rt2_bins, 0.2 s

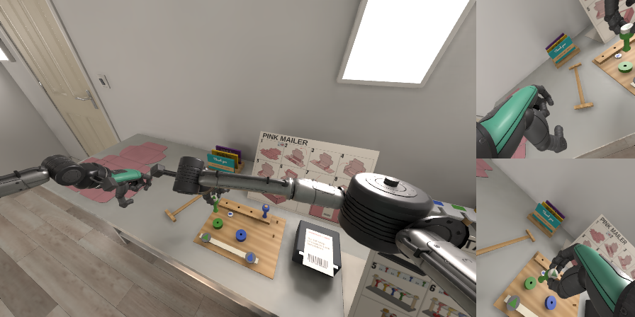R 457 147 164, 2 0 -100, 99 -15 3, 15, tips 15 32 124, 24 62 125, 6 62 125, -10 43 56, -22 42 51. L 436 400 153, 1 0 -100, -97 22 0, 28, tips 16 -17 107, 16 -77 108, 6 -44 74, -10 -41 66, -21 -39 60. Base. Head 9 31. Camera 120 14 572, 80 13 -58, 15 -99 -1

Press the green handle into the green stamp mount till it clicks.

0 128 129 113 130 127 128 254 128 128 128 128 128 128 128 128 128 128 128 128 128 128 128 128 128 128 128 128 128 180 128 128 128 128 128 128 128 128 128 128 128 128 128 128 128 128 128 128 128 128
